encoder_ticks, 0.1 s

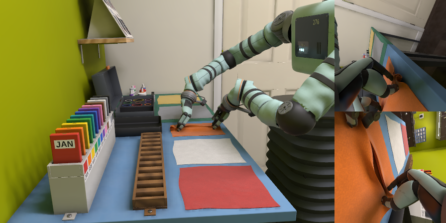R joints 45 53 -60 97 81 -36 -46, 506 -148 11, 50 1 -87, 0 100 1, 7, tips 13 27 102, 13 58 104, 6 37 57. L joints 44 11 -69 99 34 -67 9, 366 -143 12, 51 -2 -86, 1 100 -2, 3, tips 13 -29 103, 13 -53 106, 5 -37 57. Torso joints 281. Base. Camera 596 887 345, -4 -97 -25, -100 5 -3
2559,2656,1362,3150,2968,1644,1519,7,13,27,102,13,58,104,6,37,57,2550,2170,1262,3176,2431,1288,2146,3,13,-29,103,13,-53,106,5,-37,57,281,0,0,2048

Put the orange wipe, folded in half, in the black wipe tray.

2560,2655,1360,3144,2971,1642,1515,8,13,26,104,13,55,104,6,37,54,2550,2170,1261,3171,2432,1290,2144,3,13,-29,104,13,-51,106,5,-37,59,281,0,0,2048
